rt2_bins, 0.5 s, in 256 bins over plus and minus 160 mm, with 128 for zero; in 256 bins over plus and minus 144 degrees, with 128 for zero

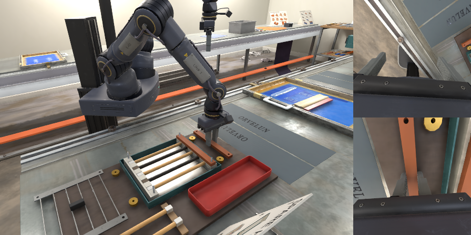R 468 -327 33, 0 1 -100, -76 -65 0, 21. L 442 57 330, 0 0 -100, 0 -100 0, 110. Base. Camera 440 -1064 544, -13 87 -48, 99 13 -3

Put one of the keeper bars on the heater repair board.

0 128 128 123 128 128 128 167 128 128 128 128 128 128 0 128 128 128
